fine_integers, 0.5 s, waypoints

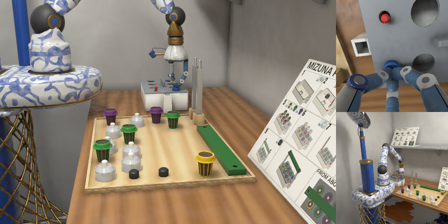R 514 57 106, 2 0 -100, 61 79 2, 0, tips 0 -6 147, 7 4 146, -5 4 147. Base. Camera 278 -1319 394, 14 95 -28, 99 -15 0
51392,5690,10635,10139,29560,166,0,0,-562,14675,654,387,14643,-504,421,14713,0,0,0

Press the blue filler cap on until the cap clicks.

51357,5711,10949,10141,29580,177,1412,0,-2269,14673,1957,1187,14641,-1903,1123,14615,-4,-2,-1
